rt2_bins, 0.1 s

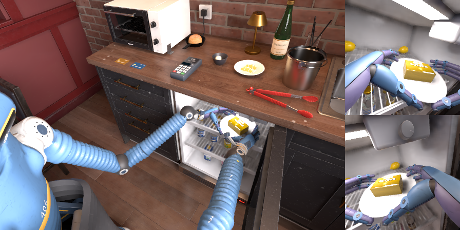R 971 326 640, 5 87 -50, 99 2 15, 116, tips 13 -29 138, 26 143 127, 6 134 140, -15 115 137. L 939 409 641, 62 -61 -50, -75 -64 -15, 116, tips 14 29 138, 25 -143 127, 6 -133 140, -14 -115 137. Camera 551 -397 1533, 8 73 -67, 98 -19 -9

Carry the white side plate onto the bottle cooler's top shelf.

0 137 133 125 127 128 129 0 128 128 128 128 128 128 128 128 128 128 128 128 137 132 125 128 128 129 0 128 128 128 128 128 128 128 128 128 128 128 128
